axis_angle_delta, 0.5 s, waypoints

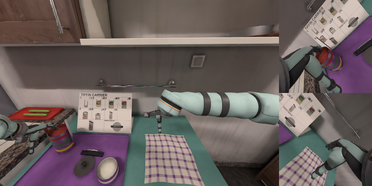R 525 -72 246, 0 0 -100, 100 0 0, 81, tips 13 -10 103, 18 89 104, 3 90 105. L 458 470 185, 1 -1 -100, -100 -5 -1, 81, tips 12 24 95, 18 -103 96, 3 -103 97. Base. Camera 168 5 578, 90 4 -43, 4 -100 -1

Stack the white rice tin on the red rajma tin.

right position: 0.1 0.1 0.0; rotation: -0.85 -0.51 -0.15 0.1
left position: -3.2 -9.7 -3.0; rotation: 0.01 0.08 -1.00 6.0; thumb: 0.0 0.0 0.0; index: 0.0 0.0 0.0; middle: 0.0 -0.1 0.0
base: 0.0 0.0 0.0
